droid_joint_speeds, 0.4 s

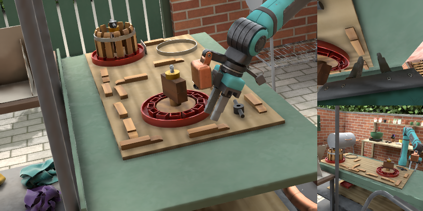R joints -44 -8 114 -17 48 34, 530 381 92, 48 15 -87, -32 95 -1, 40. Base. Camera 521 1639 711, 11 -90 -42, -99 -6 -12

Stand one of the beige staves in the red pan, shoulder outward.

[0.06, -0.05, 0.17, -0.09, -0.21, 0.07, 0.64, 0.000, 0.000, 0.000]
